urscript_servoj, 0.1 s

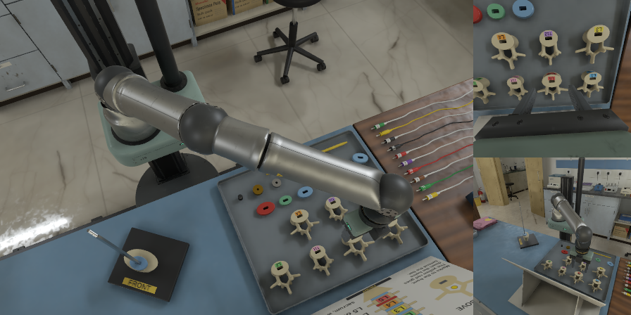R joints -23 64 38 48 -35 77 -130, 599 424 86, 0 0 -100, -2 100 0, 66. Torso joints 472. Base. Camera 732 114 904, -47 12 -87, 37 92 -7
servoj([-0.3998, 1.1193, 0.6706, 0.8346, -0.6135, 1.3429, -2.2674])
rq_move(103)
set_torso([0.472])
set_base([0.000, 0.000, 0.0000])

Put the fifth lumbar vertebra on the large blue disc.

servoj([-0.3984, 1.1415, 0.6606, 0.8486, -0.6183, 1.3073, -2.2541])
rq_move(102)
